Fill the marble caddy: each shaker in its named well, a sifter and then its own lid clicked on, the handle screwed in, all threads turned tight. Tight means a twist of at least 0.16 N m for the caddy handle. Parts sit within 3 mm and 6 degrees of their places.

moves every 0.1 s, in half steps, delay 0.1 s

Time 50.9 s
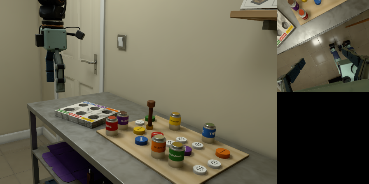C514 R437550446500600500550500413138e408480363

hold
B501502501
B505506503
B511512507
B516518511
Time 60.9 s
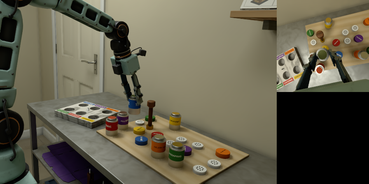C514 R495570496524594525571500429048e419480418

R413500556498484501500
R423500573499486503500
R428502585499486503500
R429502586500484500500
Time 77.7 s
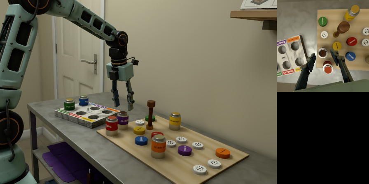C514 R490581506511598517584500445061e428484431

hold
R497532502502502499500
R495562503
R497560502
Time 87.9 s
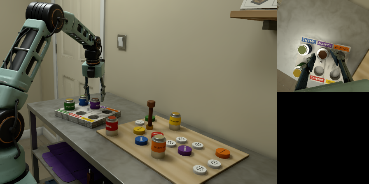C514 R451586553502598521600500490061e428495455

R521462454500510500500
R532470433498512501500
R538478417498514501500
R541486411498516501500
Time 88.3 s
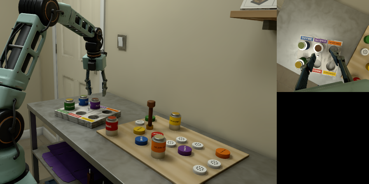C514 R456578541503598521598500483061e426488443

R542492408500518500500
R545498406499520498500
R543500405497522499500
R542500408498520501500
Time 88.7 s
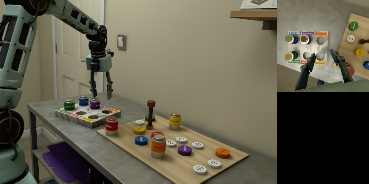C514 R465577521507598521595500469061e422483429

R544502407498520501500
R542504408497518499500
R541506411497516499500
R538510420498512501500
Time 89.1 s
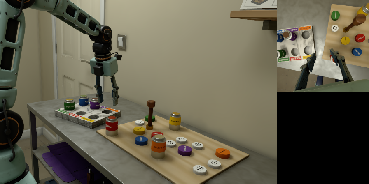C514 R475577501510598519589500455061e419480419

R529520440498508501500
R515526467497504499500
R506518487497502499500
hold
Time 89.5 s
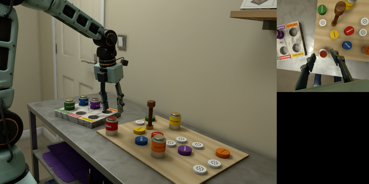C514 R480581490510598518587500451061e418480416

hold
hold
hold
hold
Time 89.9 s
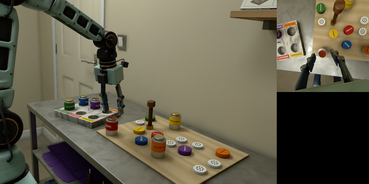C514 R480581489510598518587500450061e418480416

R496508500
R491518501502502499500
R493536500
R497548499
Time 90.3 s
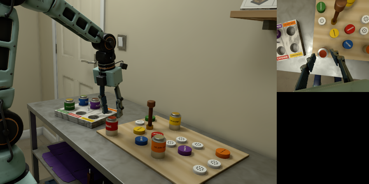C514 R479585489511598518586500450061e418480417

R500546500
R500532500
R499516498
hold
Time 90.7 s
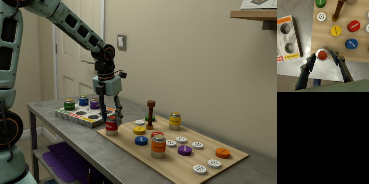C514 R479593489511598518586500450061e420480420

hold
R500500500500500500473
hold
hold
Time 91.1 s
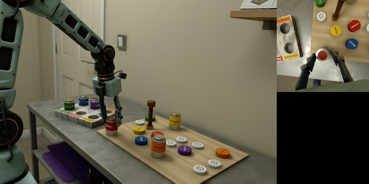C514 R479593489511598518586500450050e420480419

hold
hold
hold
hold
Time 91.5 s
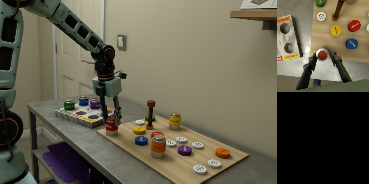C514 R479593489511598518586500450048e420480419

hold
R498480504500498500500
R492462510
R479458523500496500500
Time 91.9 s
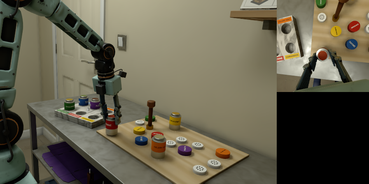C514 R478589490511598518587500450048e419480418

R464466537500492500500
R450470552500486500500
R440474563500482500500
R434480569500480500500
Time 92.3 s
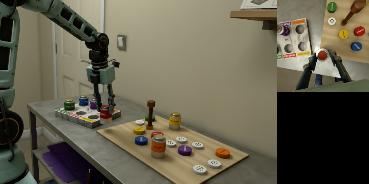C514 R468582501509598519591499459048e418480419

R434482569501480502500
R433486570501480502500
R434488569500480500500
R434492572500478500500
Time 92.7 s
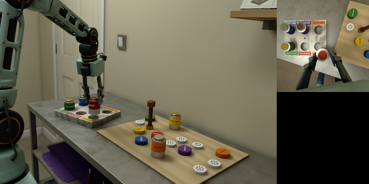C514 R453579516506598519596499473048e418481425

R432496573501480502500
R438506567501484502500
R444514558503488501500
R460524539503492501500
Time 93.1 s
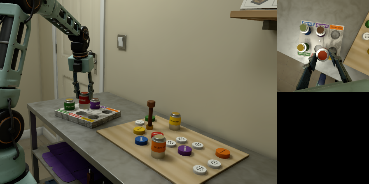C514 R439580531503598520599500486048e420484435

R483530518
R496522505500498500500
R500508500500498500500
R500498500
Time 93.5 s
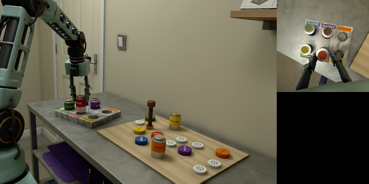C514 R437584533503598520599500488048e420485438

hold
R500500500
R500508500
R503518501
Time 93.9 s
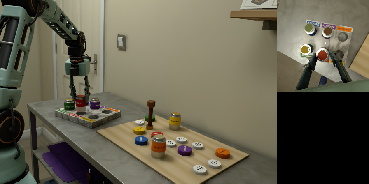C514 R437585533503598521599500488048e420485438

R503530501e496504512
R500536500
R497534499
R500526500
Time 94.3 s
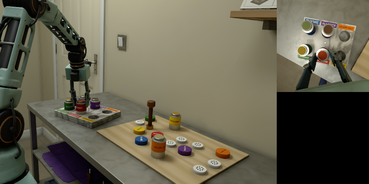C514 R437592533503598520599500488048e420486440

R500512500
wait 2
R500502500
R500500500500500500513
hold
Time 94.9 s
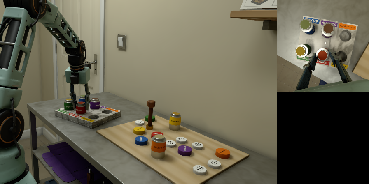C514 R437593533503598521599500488048e420486441

hold
hold
R500494500
R500472500
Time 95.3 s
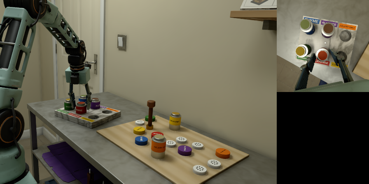C514 R437593533503598521599500488061e420486441

R501450497
R508446490500502500500
R521456480500506500500
R540466461498508501500
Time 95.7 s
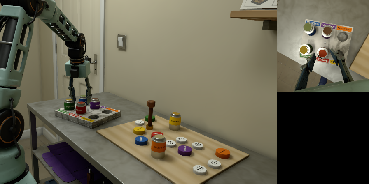C514 R439583532503598521599500487061e419484435

R557474444498510501500
R571482432500514500500
R576486429500516500500
R575490428500518500500
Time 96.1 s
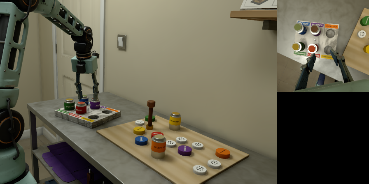C514 R452578519505598521597500478061e418481425

R577494427500520500500
R576496425497520499500
R577498427497522499500
R575498428499522498500
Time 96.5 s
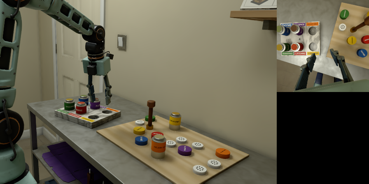C514 R468577503507598520593500464061e418480418

R577498427499522498500
R577500427500524500500
R577502427498524501500
R575500428497522499500
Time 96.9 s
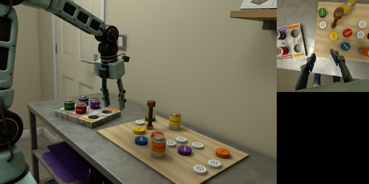C514 R485576487510598519585501448061e418480415

R575500428499522498500
R577502427499520498500
R579502425499520498500
R575502428499518498500
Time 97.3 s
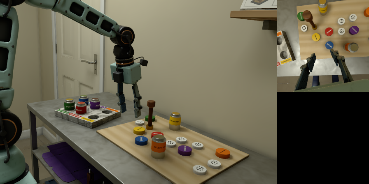C514 R502577471513598516576500435061e422480416

R576504425499518498500
R575506428500516500500
R571510432500514500500
R553518448499508498500
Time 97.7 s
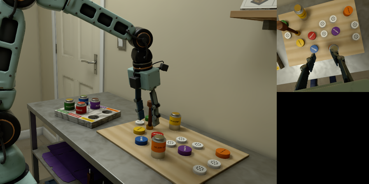C514 R519578455515598515567501426061e430482418

R532524468499504498500
R515516486
hold
hold
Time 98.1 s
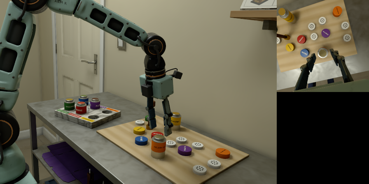C514 R525581449515598514565501424061e433483419

hold
R498532504
R496562505
R497560502
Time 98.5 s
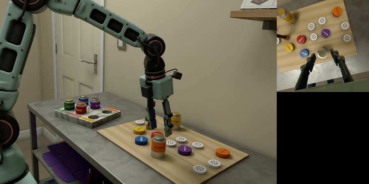C514 R524586449516598514565500424061e435484420

R497534499499502498500
R500516500
R500506500500500500500
hold
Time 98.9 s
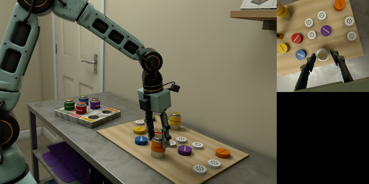C514 R524593449516598513564499423061e437484421

R500498500500500500473
hold
R500502500
R500502500
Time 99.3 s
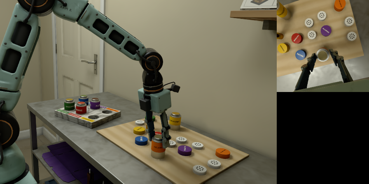C514 R524593449516598513564500423049e437484421

hold
hold
hold
hold
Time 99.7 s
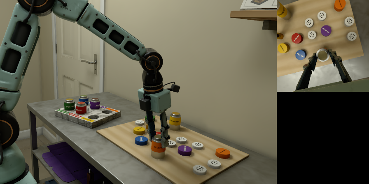C514 R524593449516598513564500423048e437484421

R496482505500498500500
R489464516500496500500
R476460541500494500500
R460468565500490500500
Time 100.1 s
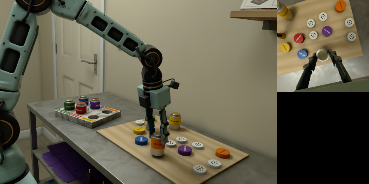C514 R522588452516598513566499425048e433483420

R450474583500484500500
R444478589501482502500
R445482593501480502500
R443486594500478500500
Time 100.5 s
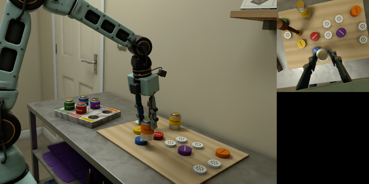C514 R511583470514598515574500433048e428482421

R442488592500476500500
R444490591503474501500
R445490593503474501500
R445492593501474502500
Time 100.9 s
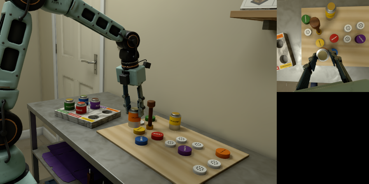C514 R499580490511598518585500448048e427483425

R443492594500476500500
R443494594500476500500
R442494592501476502500
R442496592503476501500
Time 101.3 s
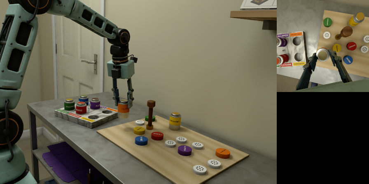C514 R486578511507598519594500465048e429485433

R445500593503478501500
R445502593502480499500e502520553
R445506590500482500500e499524555
R447512585503486501500
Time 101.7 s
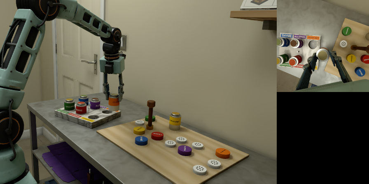C514 R474579531504598520598500480048e430490444

R466524559503492501500
R481530530503494501500
R493520511
hold
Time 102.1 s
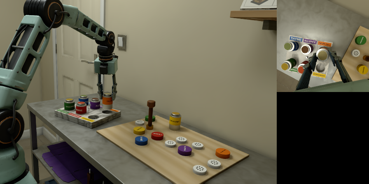C514 R467584542502598521599500487048e430493450

hold
hold
hold
R503510498
R503520498
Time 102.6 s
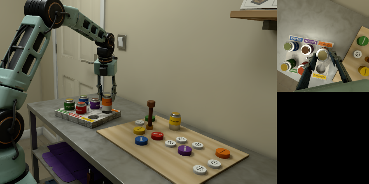C514 R467584542502598521599500487048e430493450

R504532500
R503536501
R500532500
R500522500
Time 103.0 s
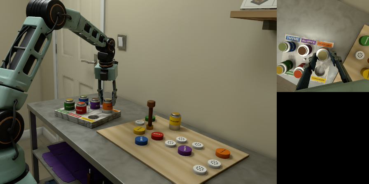C514 R468591542502598521599501487048e432494452

R499512498
hold
hold
R500504500
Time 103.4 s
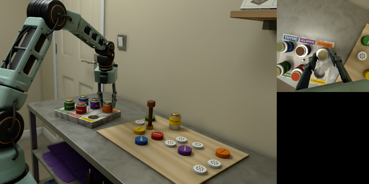C514 R468593542503598521599500487048e432494452

R500502500498500501513
hold
hold
hold
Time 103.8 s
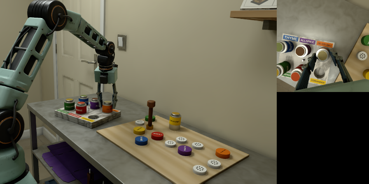C514 R468593542503598521599500487061e432495452

R500494500
R500472500
R502450499
R510444494500502500500
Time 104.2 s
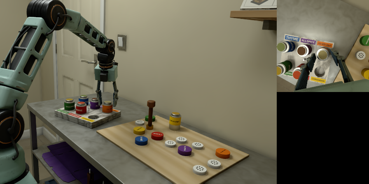C514 R468587542503598521599500487061e431493451

R524454490500506500500
R551464483500510500500
R572472472500512500500
R589480466500514500500
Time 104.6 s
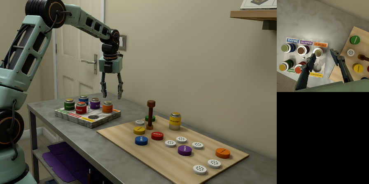C514 R478579538504598521598500480061e433493448

R596486464502516499500
R597492463502520499500
R601494461502522499500
R597498463502522499500
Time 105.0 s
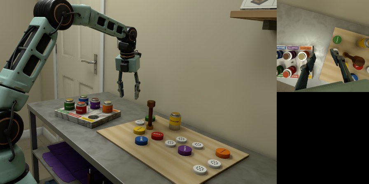C514 R499576530507597521594500466061e440495447

R598500465501522497500
R599502462501522497500
R597502463502520499500
R599502462502520499500
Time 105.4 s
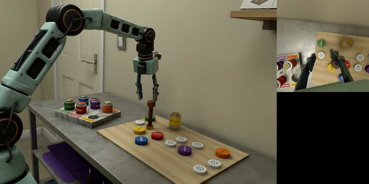C514 R521576522511597520587500451061e449499448

R596504464500518500500
R594506465501516497500
R590512468501514497500
R565518476
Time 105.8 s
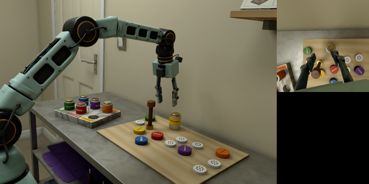C514 R542578514514597519581500441061e461508449

R539526487500504500500
R516516495
R504506500501502497500
hold
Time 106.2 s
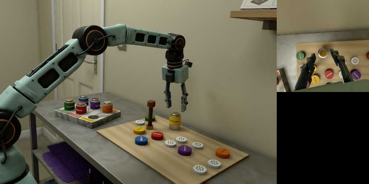C514 R547582512514597519579500439061e464512450

hold
R498532501500498500500
R498560501
R499558503
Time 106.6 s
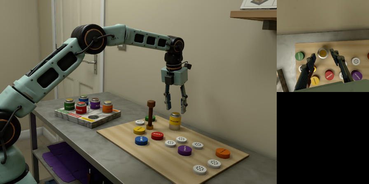C514 R547588512515597519580500440061e464512450

R500534500
R500516500
hold
hold
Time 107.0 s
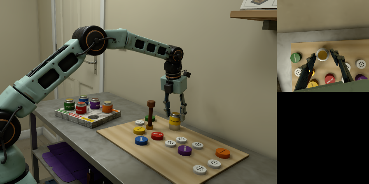C514 R547593513515597519580500440061e465512450

R500500500500500500473
hold
hold
hold
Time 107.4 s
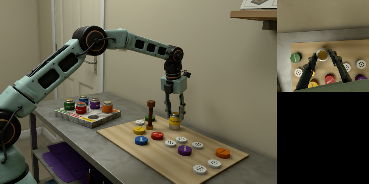C514 R547593513515597519580500440049e465512450

hold
hold
hold
hold
R500474500
